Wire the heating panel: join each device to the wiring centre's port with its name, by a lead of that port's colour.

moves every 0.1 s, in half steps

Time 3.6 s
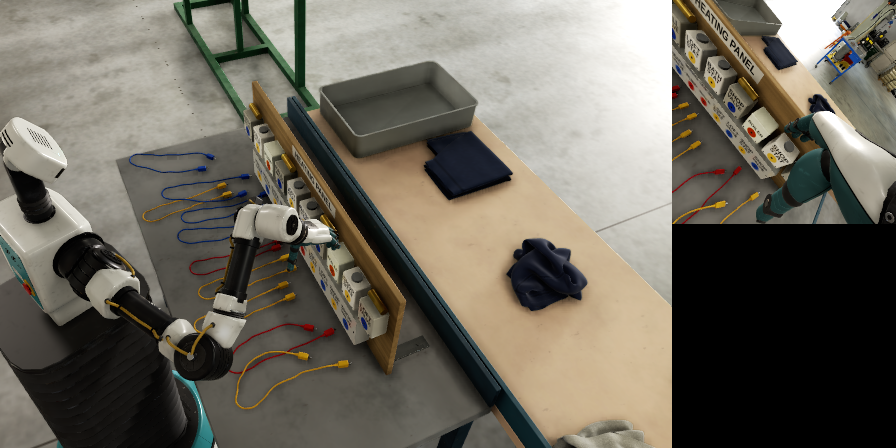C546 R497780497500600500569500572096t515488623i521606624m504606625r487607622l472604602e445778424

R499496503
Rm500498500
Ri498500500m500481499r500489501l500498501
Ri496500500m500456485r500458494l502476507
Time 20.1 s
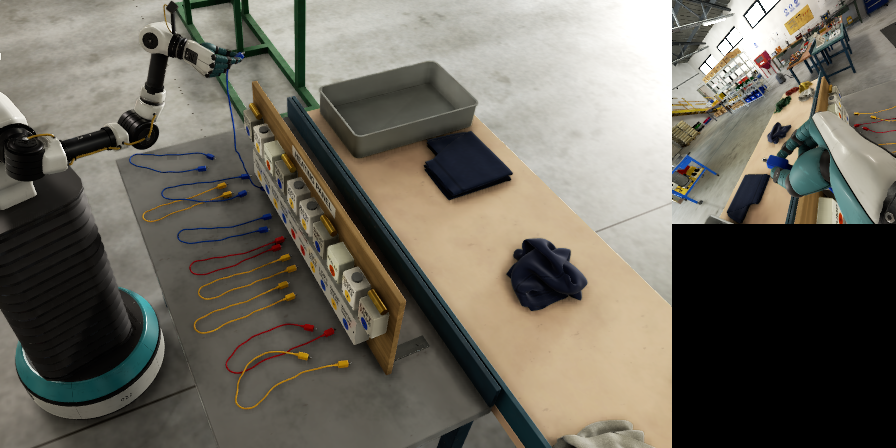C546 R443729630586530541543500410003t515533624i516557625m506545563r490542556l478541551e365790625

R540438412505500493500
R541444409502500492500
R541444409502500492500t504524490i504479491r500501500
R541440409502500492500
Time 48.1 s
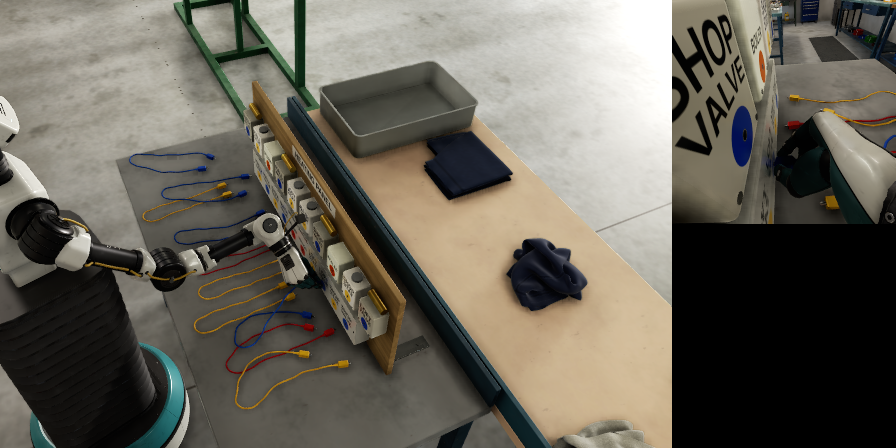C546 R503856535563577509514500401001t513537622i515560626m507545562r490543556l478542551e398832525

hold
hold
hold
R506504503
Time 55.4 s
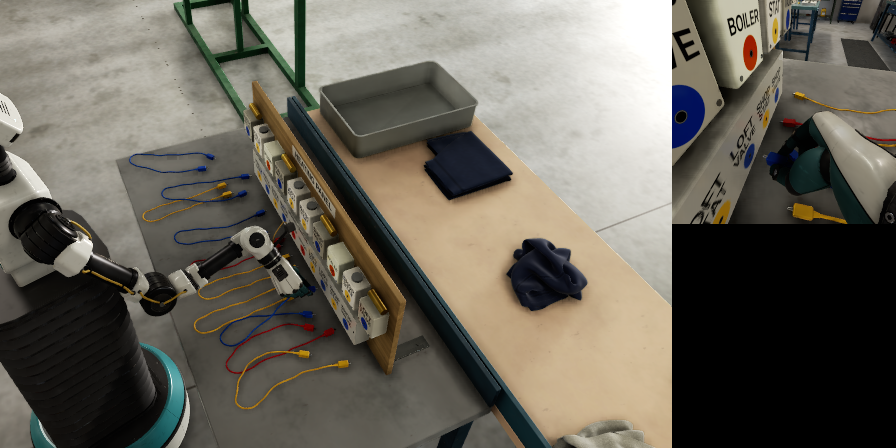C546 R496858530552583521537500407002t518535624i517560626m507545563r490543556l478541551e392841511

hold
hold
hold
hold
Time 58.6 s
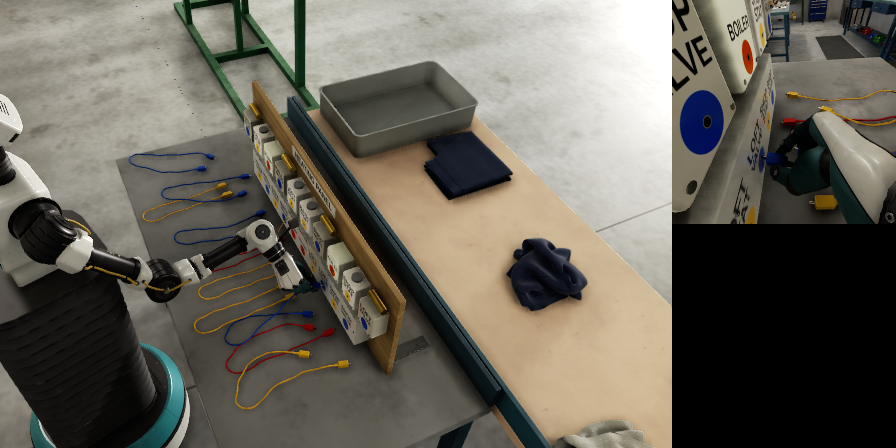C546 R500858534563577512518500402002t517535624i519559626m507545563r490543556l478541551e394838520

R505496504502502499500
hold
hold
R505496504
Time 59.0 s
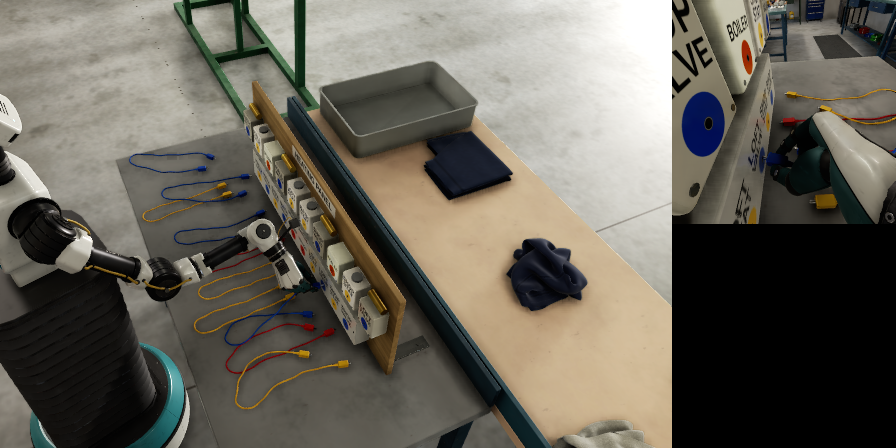C546 R500858534563577511517500401002t517535624i519559626m507545563r490543556l478541551e394837520

R501496502499496498500
R491496496499494498500t506521492
R488498495500494500500
R491498500
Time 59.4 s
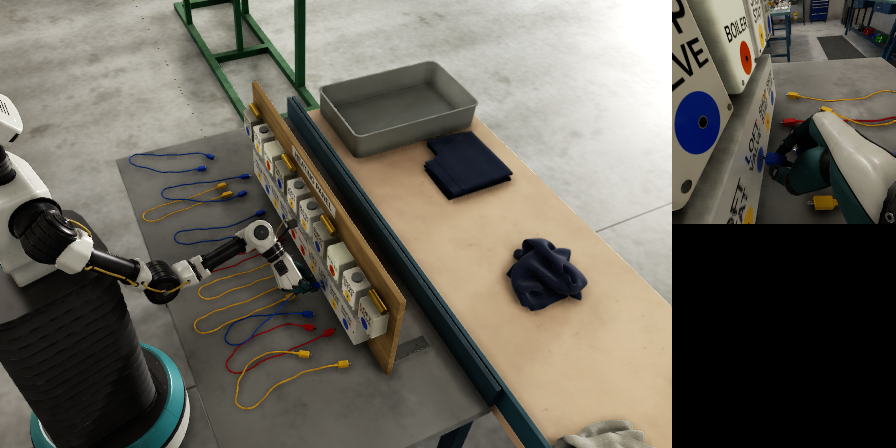C546 R499858533563577513520500402002t519535624i519559626m507545563r490543556l478541551e393839518

R498496505
R501494506
R503494505500502500500
R506496506502504499500
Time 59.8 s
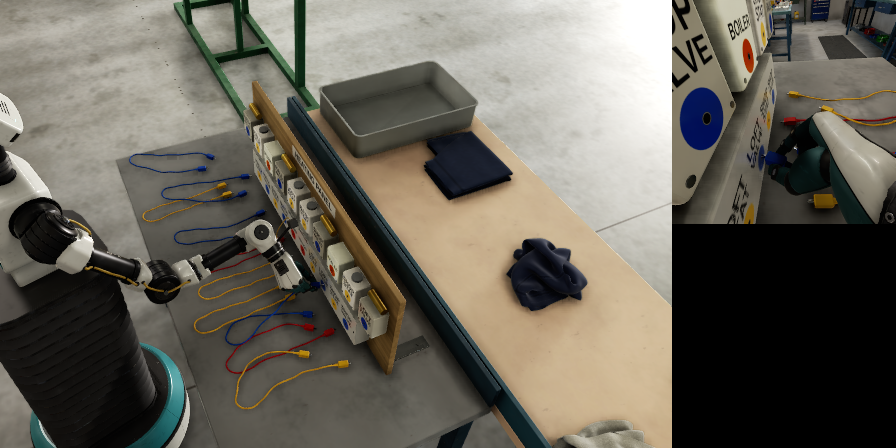C546 R499858534563577513520500402002t520535624i519559626m507545563r490543556l478541551e393838519

R507496505502504499500
hold
R505494504499500498500
hold
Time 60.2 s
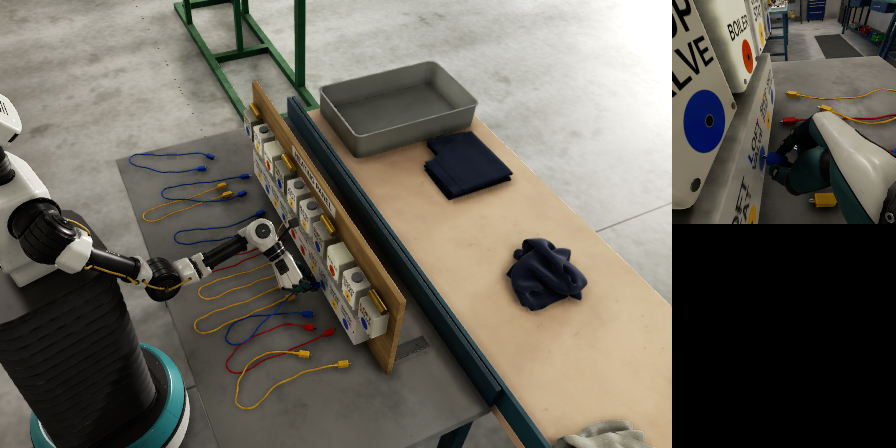C546 R500858534563577512518500402002t519535624i519559626m507545563r490543556l478541551e394837520

hold
hold
R499496494500498500500
R493496483501496502500
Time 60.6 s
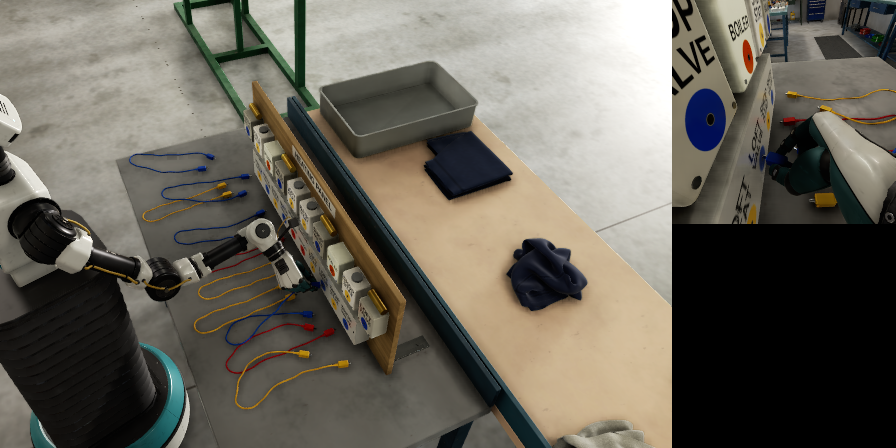C546 R499858534563577512518500402002t519535624i519559626m507545563r490543556l478541551e394838520

R490496482499494503500
R488496486497490504500
R489494492498488505500
R490494494498488505500t501522492i501477490
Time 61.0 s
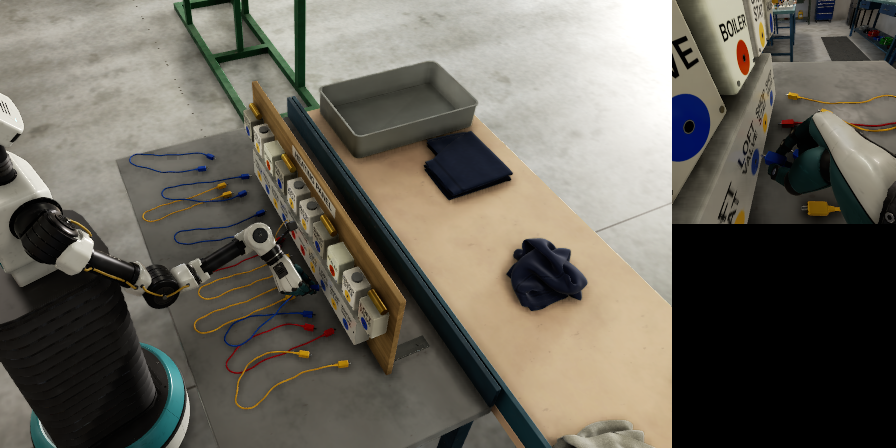C546 R498858531560578515524500403002t520535624i519559626m507545563r490543556l478541551e392840516

R494496497498490505500
R494498497498490505500
R495494496498488505500
R494496497498488505500
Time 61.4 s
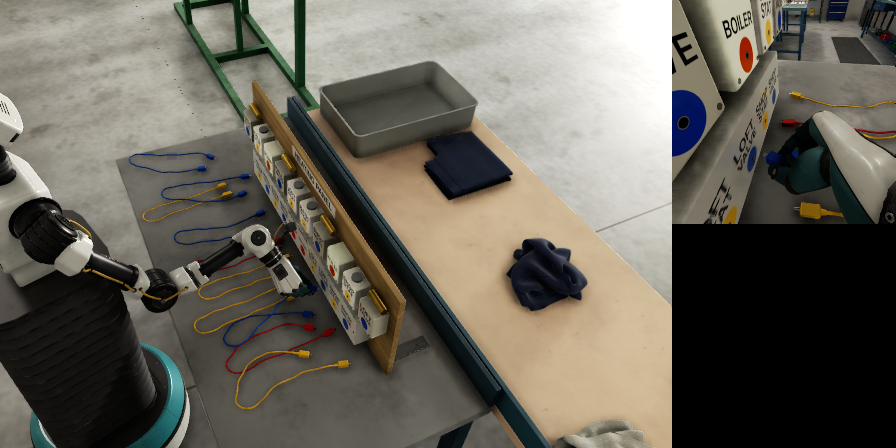C546 R497858531556581518531500405002t520535624i516559625m507545562r490543556l478541551e392841513

R494496497498490505500
R495496498498492505500t500521492i504478491
R495494498499494503500
hold
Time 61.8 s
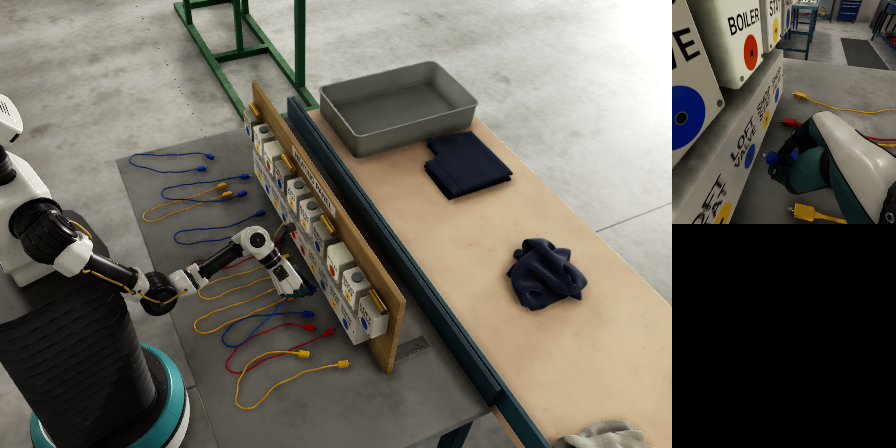C546 R496858530552583521537500407002t520535624i517559625m507545562r490543556l478541551e392841511

R497496499
Rt499521492i503477490
hold
R498496501500496500500
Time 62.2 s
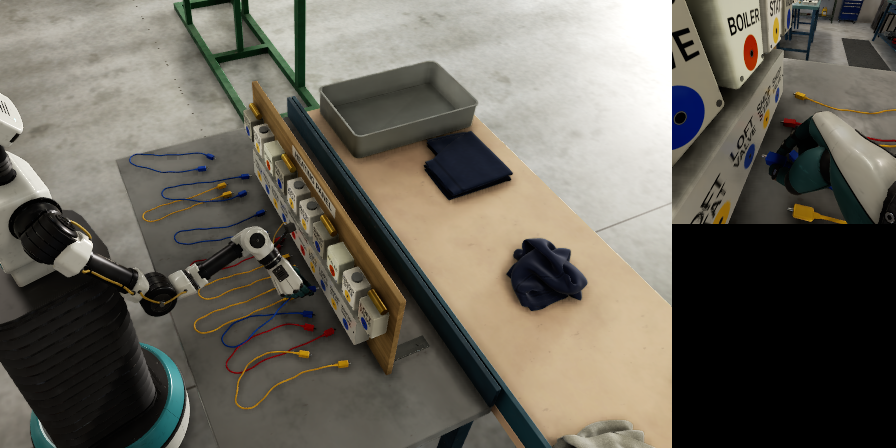C546 R496858530552583521537500407002t518535624i518559626m507545562r490543556l478541551e392841511

R502496504499492498500
R503496505501486497500
R504496507501484497500
R506496506502488499500
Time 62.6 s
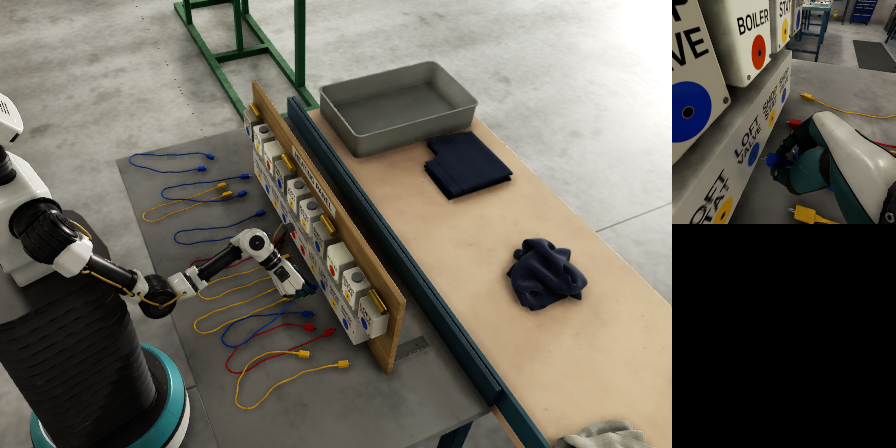C546 R497858531551582525545500410002t516535624i519559626m507545562r490543556l478541551e391842508

R508496507500494500500
R508496507
R507496508500502500500
R506496506502508499500t504521492i501476489
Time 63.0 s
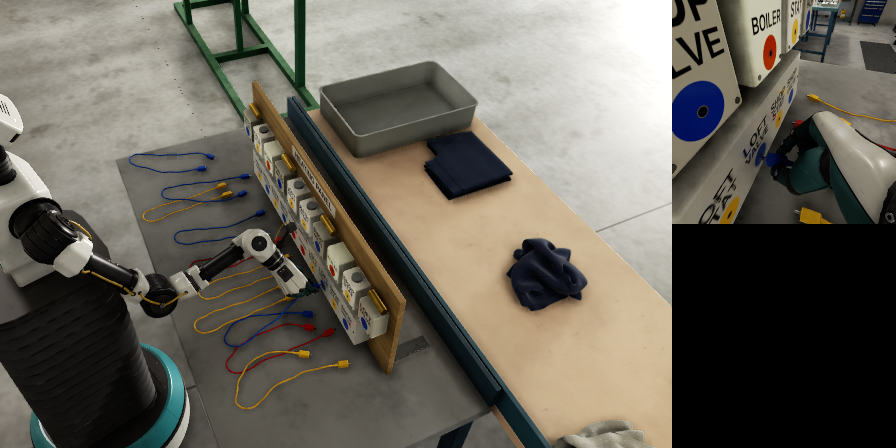C546 R499858533550582526547500412002t516535624i519559626m507545562r490543556l478541551e393841510

R504494507501514497500
R502494508501514497500
hold
hold
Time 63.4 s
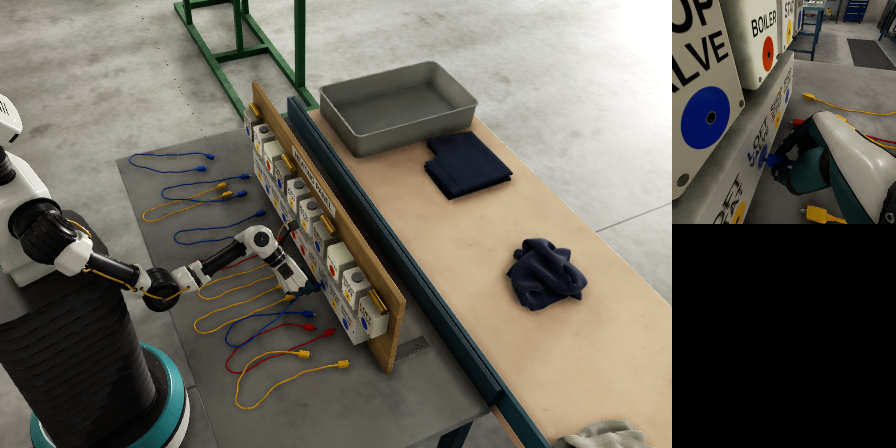C546 R500858533553582523539500408002t515536624i519559626m507545562r490543556l478541551e394839513

Rt507521492
R502496504
R501496502
R494496497500490500500
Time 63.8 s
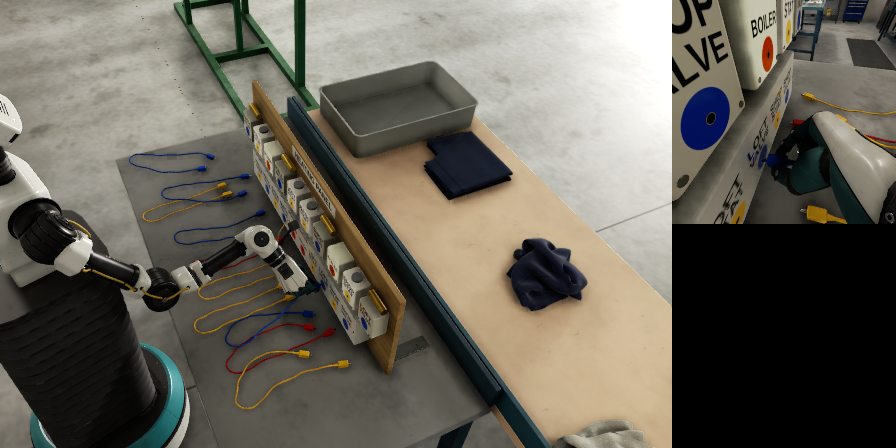C546 R500858533553582523539500408002t515535624i519559626m507545562r490543556l478541551e394839513

R489498492498482501500
R491498489498484501500
R498496492
R502494499500500500500
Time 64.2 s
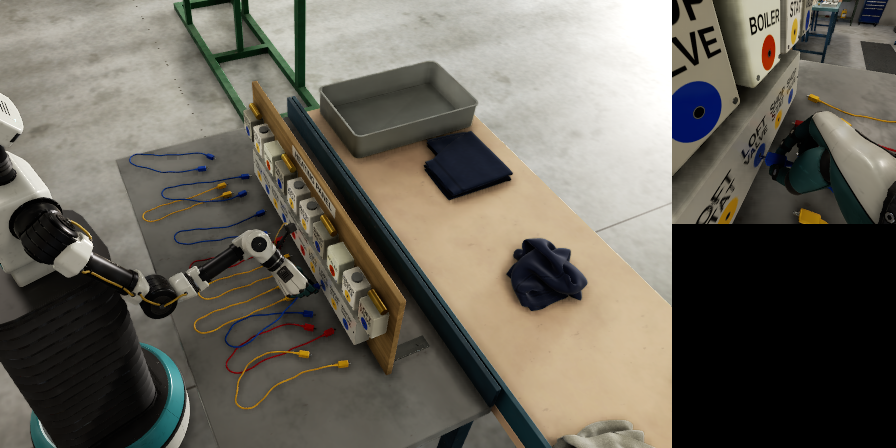C546 R499858532550582527547500412002t518535624i519559626m507545562r490543556l478541551e392841508

R505494504502506499500
R504496507502512499500
R503496510501516497500
R502496508501512497500
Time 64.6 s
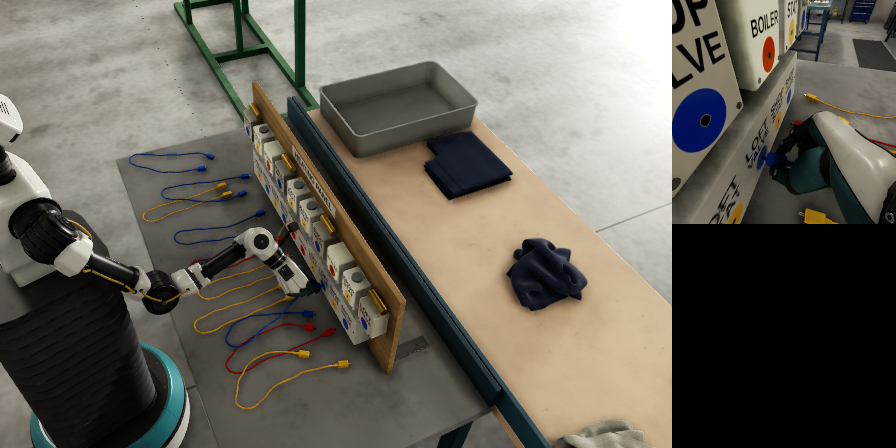C546 R500858533552582524541500409002t518535624i519559626m507545562r490543556l478541551e394840512

hold
hold
R501494502500500500500
hold
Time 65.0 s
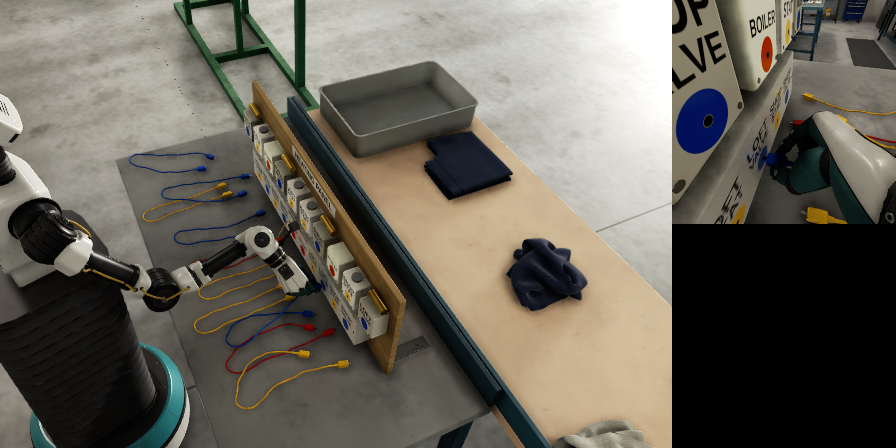C546 R500858533553582523539500408002t517535624i519559626m507545562r490543556l478541551e394839513

hold
hold
R503496510501510497500t507530486i504468482
R506496515502520495500t507532484i504466480
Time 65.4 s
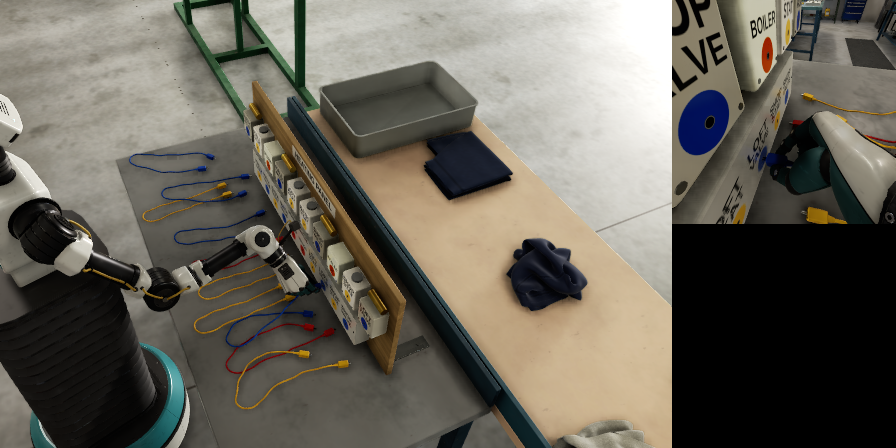C546 R501858533554582521537500407002t517535624i518559625m507545562r490543556l478541551e394839514

R510498518502524495500t507533484i505466481
R513498516502520495500t507534483i507468483
R518496515502512495500
R519498514503506496500
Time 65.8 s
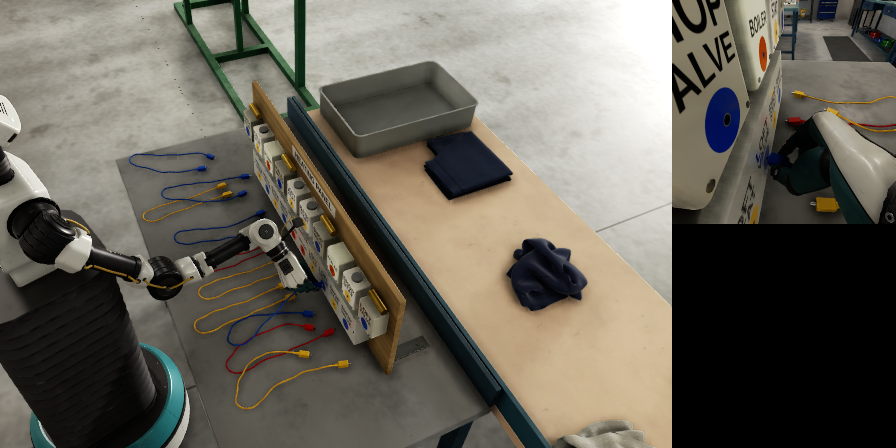C546 R501858535558580514524500403001t517536624i516559625m507545562r490543556l478541551e396835521

R520496512501502497500t503533483
R520498512
R518498513
hold
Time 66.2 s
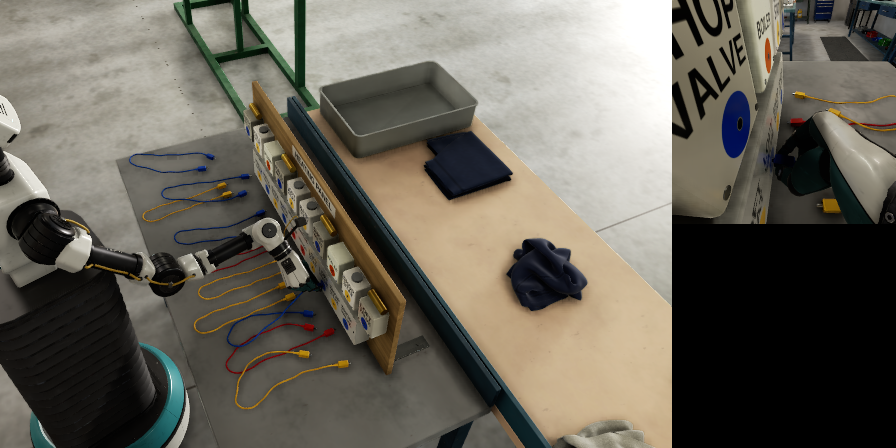C546 R504858535559580513522500403000t511538623i515561626m507545562r490543556l478541551e397834522

hold
Rt510529486i507464481
hold
hold
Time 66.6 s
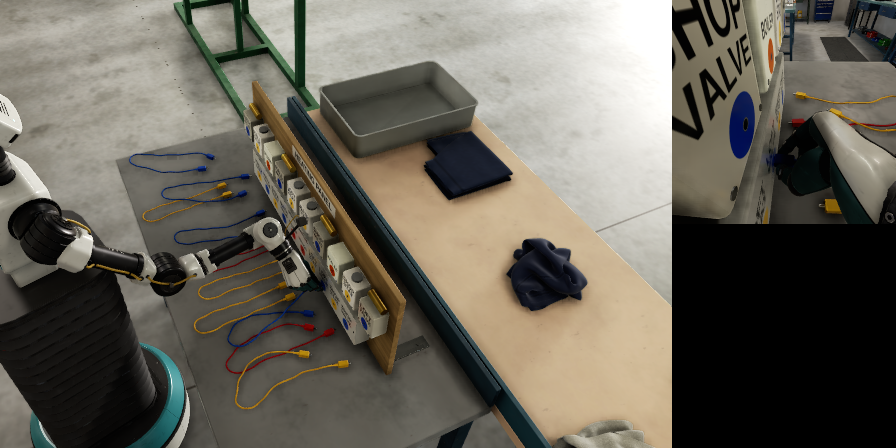C546 R504858535559580513522499403000t511539622i516562626m507545562r490543556l478541551e397834522

R503498505t505515495i503480493
R503496501t499500500i499500500
R503496496502496499500t500498500i499502500
R503498494502494499500t500496500i499504500
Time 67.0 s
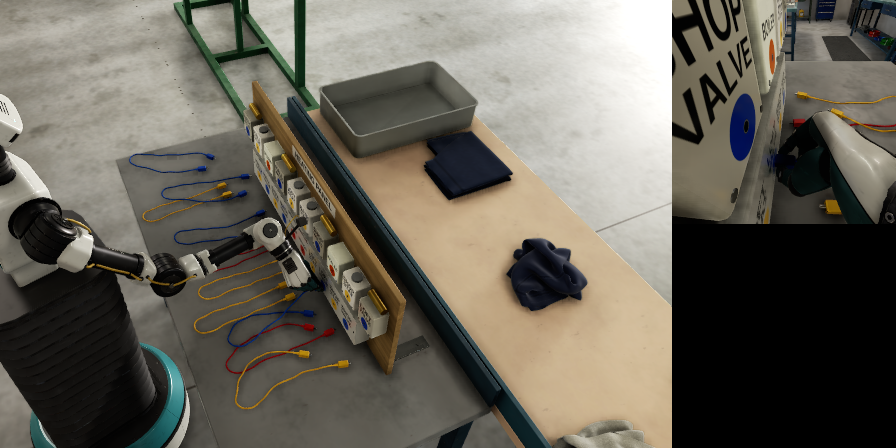C546 R504858535559579515524500403003t509537623i515565626m507545562r490543556l478541551e397834522

R500498491500492500500t502490500i500506499m500500502r500499502l500499502
R495496491500490500500t504489501i500505499m500497504r500496503l500499504
R488492491500488500500t505490501i500502499m500500505r500499505l500499503
R483490489500488500500t504496501i500499500m500500506r500499503l501499505
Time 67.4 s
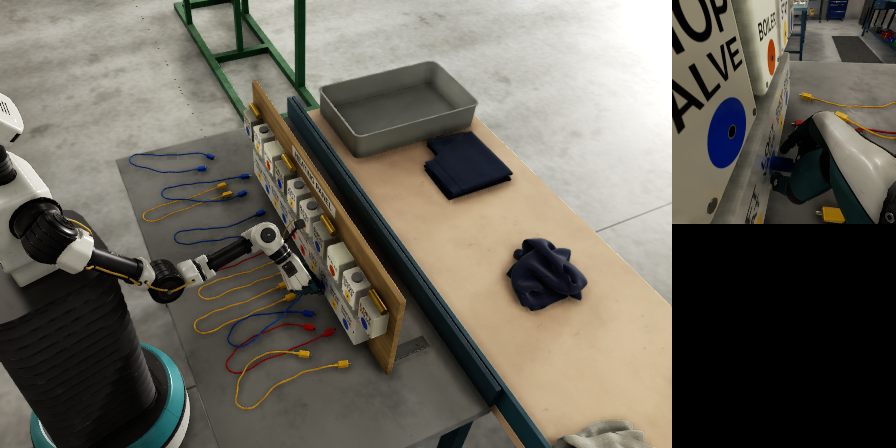C546 R504858534558579519531500405016t514525624i515569625m507544567r490541560l478540555e396836518

R473486488499490498500m500500506r500501505l501499504
R464486485501492497500m500500503l501499504
R449482478502492495500m499500502r500501503l500500502
R442478466502490495500m499500502r500500502l500500501
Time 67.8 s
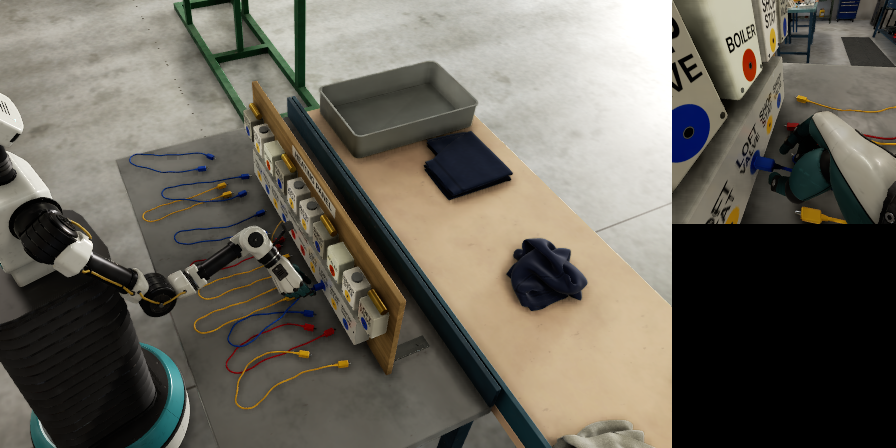C546 R496855530558578523536500407016t515525624i515568626m506544571r490541564l479539559e391842510

R447476445502490495500
R461482433503494496500m500500502
R474514441501500497500r500499501
R485546460500506500500
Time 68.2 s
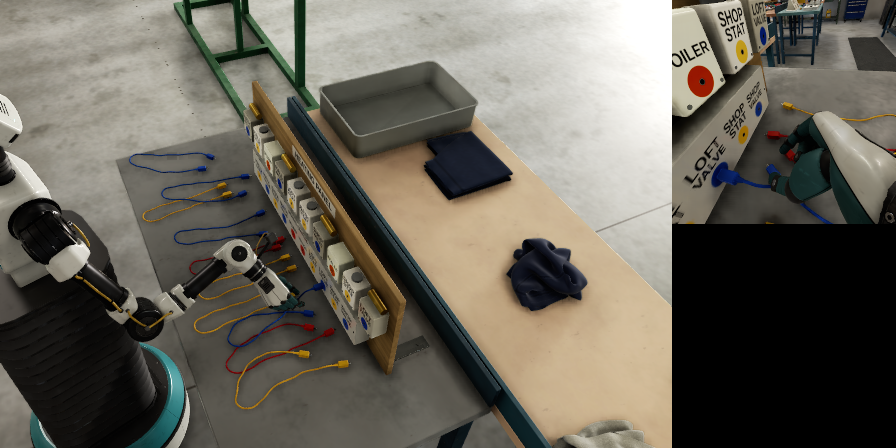C546 R489856518560576525539500408016t515525624i515568626m506543574r490541566l479539559e386846493

R493556483500514500500m500500501
R499540498500518500500
R502524508500516500500
R503514505500512500500
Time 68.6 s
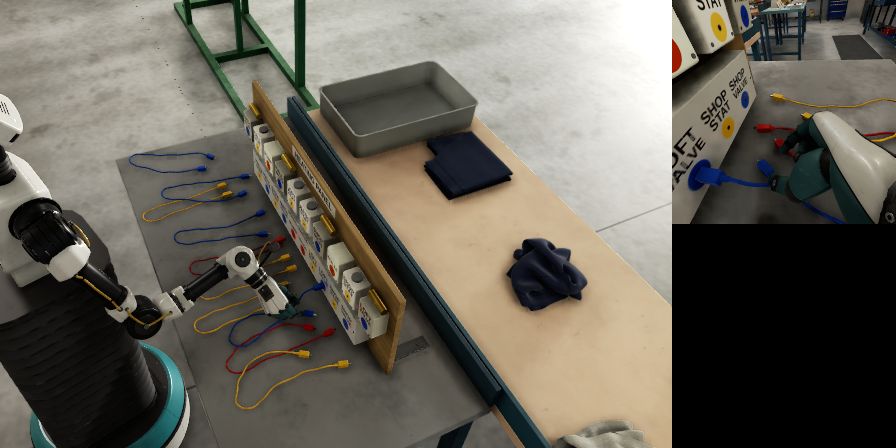C546 R490864518562576519529500404016t515525624i515568626m506543574r490540566l479539559e384847496

R501508502
hold
Rt500501501
hold
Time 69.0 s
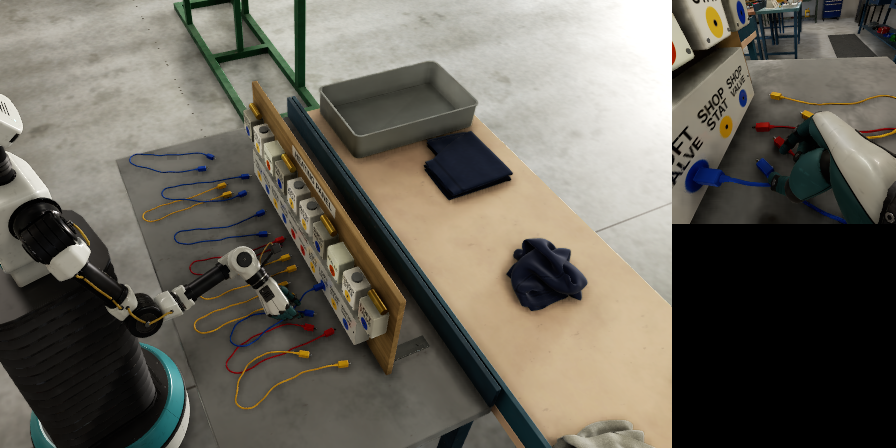C546 R490865517562576518528500404015t515525624i515568626m506543574r490540566l479539559e384847497

hold
R496496502500504500500
R497496504500510500500
R499496507500518500500
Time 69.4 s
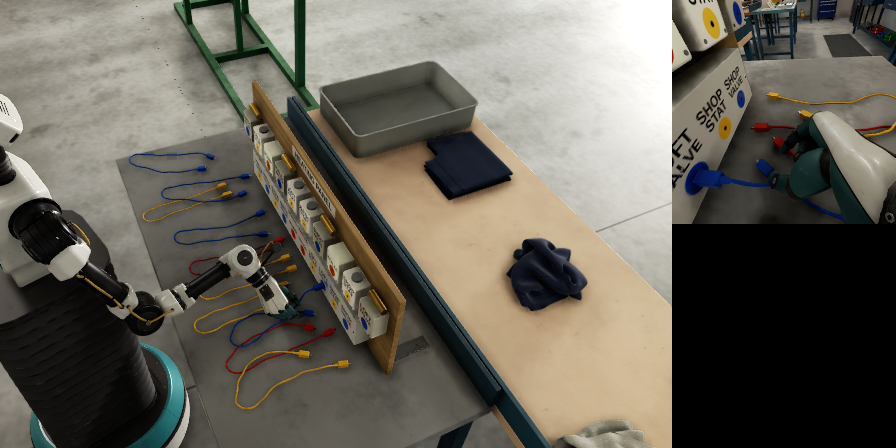C546 R490865518563576515523500403014t515526625i515568626m506543574r490540566l479539559e384847499

R500496509500522500500
R501496511500528500500
R503496510500532500500t500499499
R504498511500536500500
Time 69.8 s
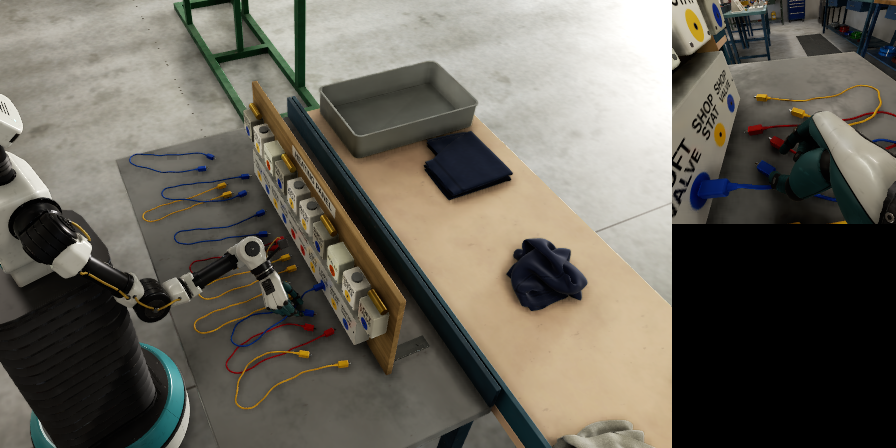C546 R491865519564577503504501400014t515526624i515568626m506543574r490540566l479539559e387845508

R505498513498534501500
R507504512498532501500
R511508508500528500500
R514520501500518500500
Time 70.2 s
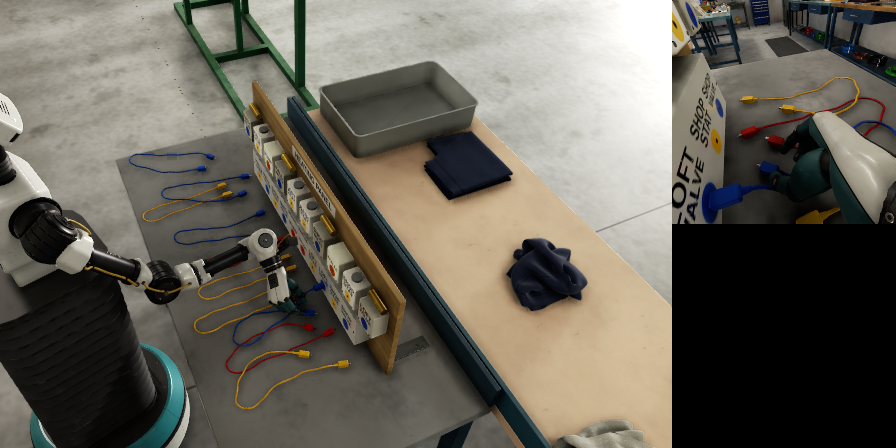C546 R493866520563577489483500401014t515526624i515568626m506543574r490540566l479539559e393838518

R517528498
R511528496t500499501
R506518499
Rt499499501
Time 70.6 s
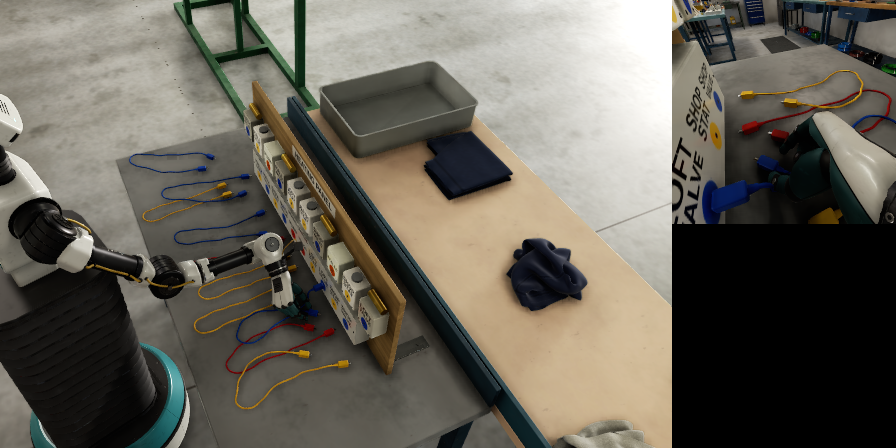C546 R495871520563577488482500402015t516526625i515568626m506543574r490540566l479539559e396835521

hold
hold
R497500499t499506500i500494500
Rt499507500
Rt499507500i500494500
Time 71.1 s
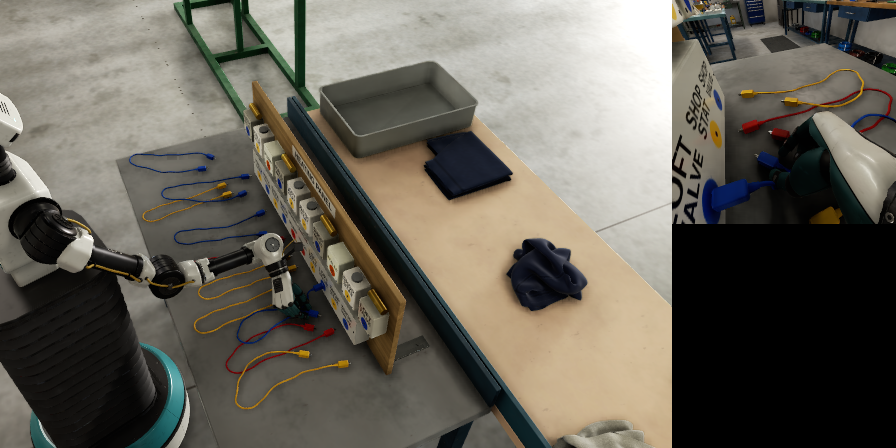C546 R496872520563577488482500402008t515530625i515563626m506543574r490540566l479539559e396835521

Rt500506500i501494500
Rt500506499i501494500
Rt500507499i501494500
Rt500507498i501493498
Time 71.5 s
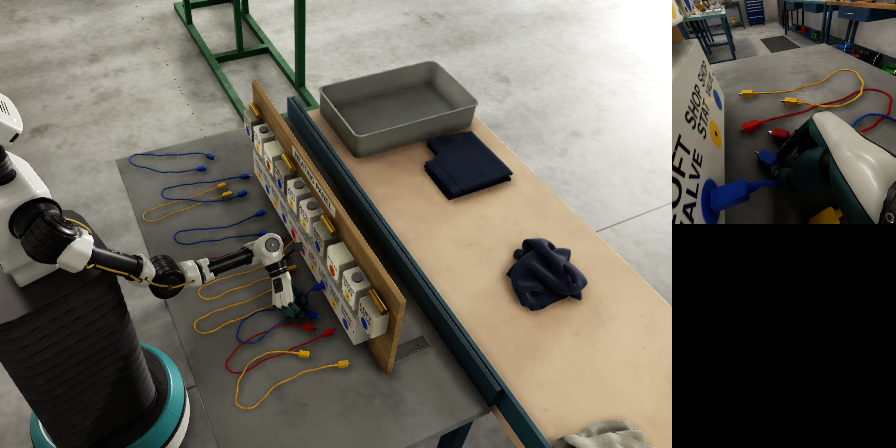C546 R495872520563577488482500402001t516535625i516559626m506543574r490540566l479539559e396835521

Rt501515495i502485494m500500497r500500498l500500498
Rt502524491i504477490r500500497l501500497
Rt501516494i503485494m500500497
Rt500508498i501493498m500500497r500500497l501501497
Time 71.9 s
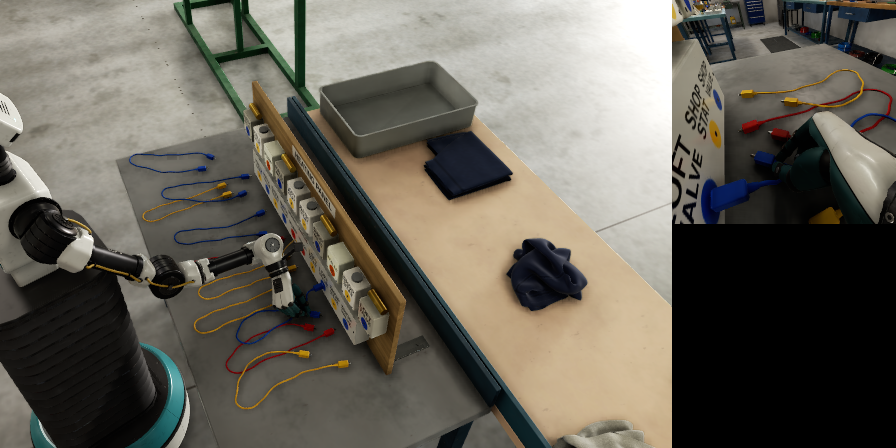C546 R495872520563577488482500402000t516539624i517554625m506543571r490540563l479539557e396835521

Rt500506498i501495498m500500497r500500497
Ri500495498m500500497l500500498
Rm500500497r500501498l500501499
hold
Rt500506498
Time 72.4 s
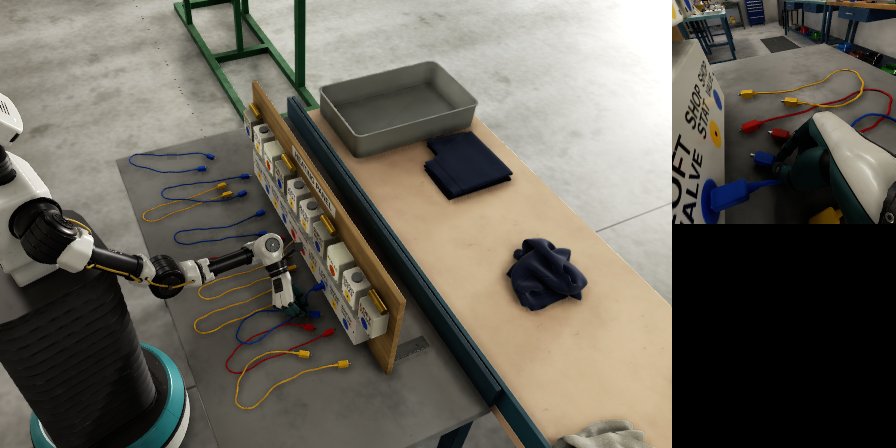C546 R495872520563577488482500402000t516539624i517555625m506544567r491541560l479541554e396835521

Rt500501499i500499499m500500501r499500501l500500501
R498496501501500497500t499493500i499507500m500500505r500499503l501498503
Rt500488501i499512501r500498504l500499503
R497494499t500487501i499512501m500501504
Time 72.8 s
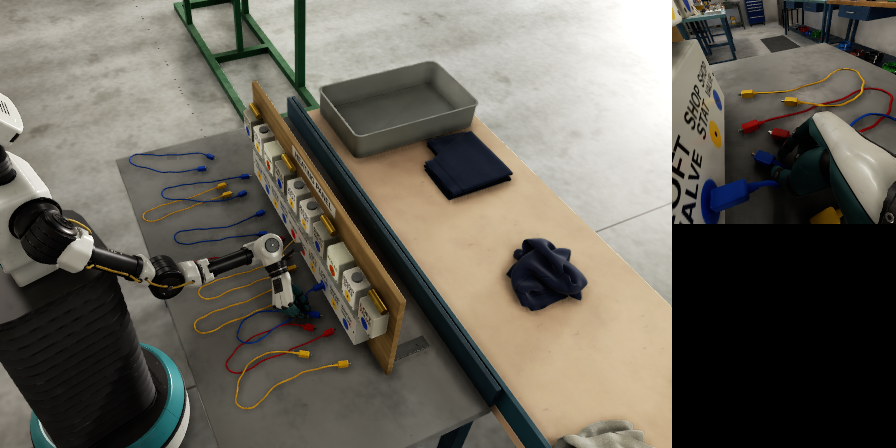C546 R496872520564576488482500402007t515532624i516563625m506544571r490539563l479540557e396835521

Rt500489500m500500502r500500502l500500502
R498492501t500492500m500500502
R498492501r500501501l500500502
R498492501m500500501r500501501l500500501
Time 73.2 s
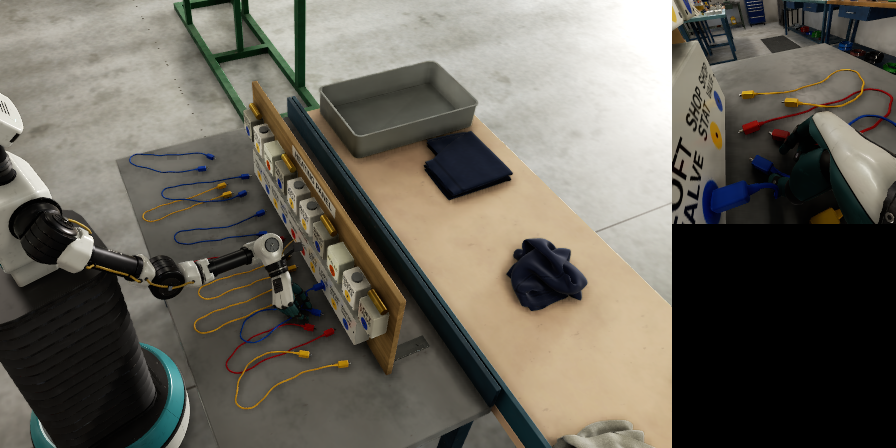C546 R496871520564576488482500402018t515523624i515568626m506544574r490540565l479540559e396835521

hold
Rt501499500r500500501
Rt501500500
Rt501501500
hold
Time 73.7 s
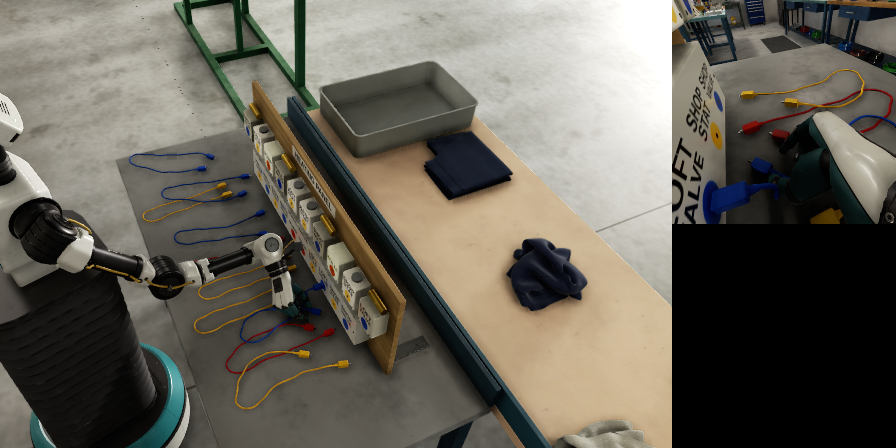C546 R496871520564576488482500402018t515523624i515568626m506544574r491540566l479540559e396835521

R498486501t501501500
R496470502t501501500
R501460502500496500500
R510462501498488501500
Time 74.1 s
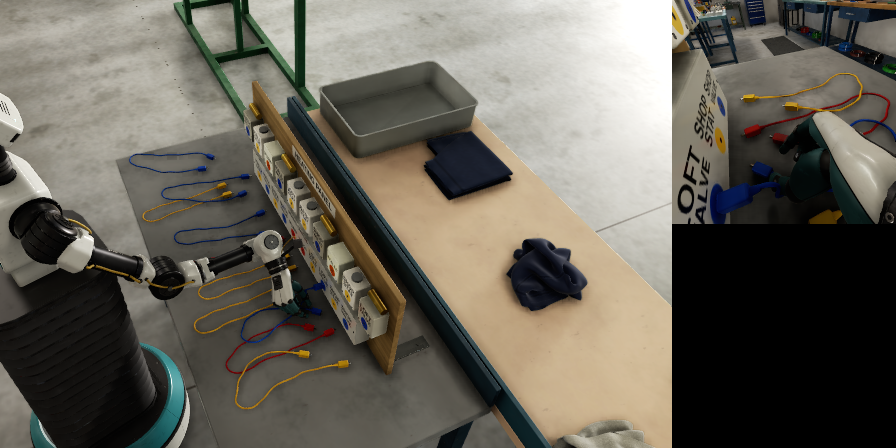C546 R496868520564576489483500401016t513525624i515568626m506544574r491540566l479540559e396836520

R522470502500480500500t503500501
R527482503500476500500t504500501
R524502503502480499500t506500501
R514526501500488500500
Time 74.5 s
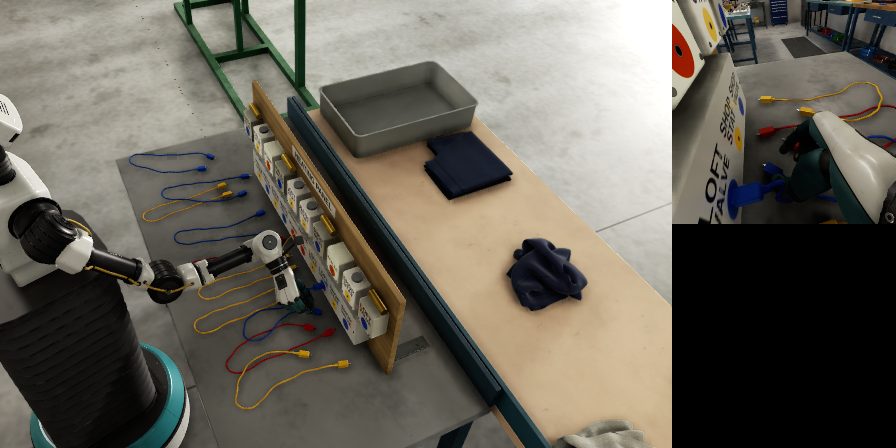C546 R499865521564577498497499400016t510525624i515568626m506544574r491540566l479540559e396837517

R509534500t508501500
R507526501t508501500
R504514503t506500500
hold
